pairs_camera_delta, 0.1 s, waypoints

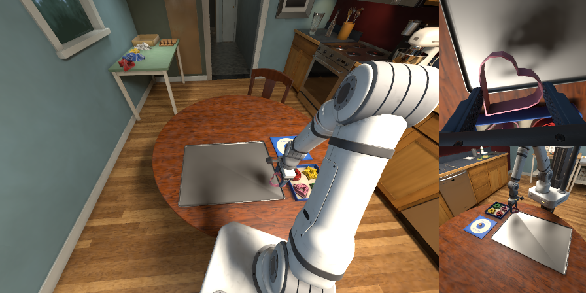R 308 162 761, 0 66 75, -1 -75 66, 71. Base. Camera 1517, 0 -66 -75

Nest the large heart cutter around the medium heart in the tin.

position x=+38 y=+5 z=-4 rotation rx=+0.0 ry=+6.9 rz=+7.9 grip=-4 | base forward=+0 left=+0 turn_left=+0.0
